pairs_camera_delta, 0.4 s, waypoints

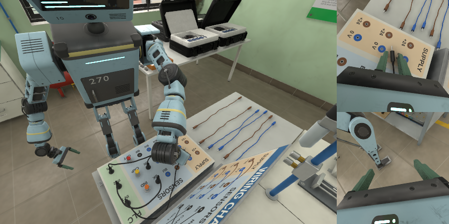R -671 348 1107, 66 51 55, 2 72 -69, 110. L 65 183 707, 38 22 90, 78 45 -43, 27. Base. Camera 1512, 3 -73 -69

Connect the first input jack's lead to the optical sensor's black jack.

R: position x=+0 y=+0 z=+0 | L: position x=+0 y=+7 z=+7 rotation rx=-0.3 ry=+0.3 rz=+0.2 | base forward=+0 left=+0 turn_left=+0.0
